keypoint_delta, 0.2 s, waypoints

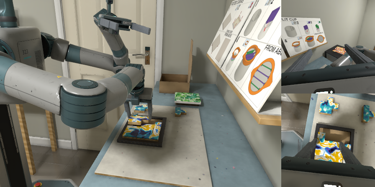R -3 425 885, 8 90 43, 98 0 -19, 88. L -30 32 799, 54 13 -83, -82 -13 -56, 128. Base. Camera 492, 0 34 94, 100 0 0

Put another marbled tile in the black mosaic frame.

R498504503509500498492500501 L500500500500500500500500500 B500500500
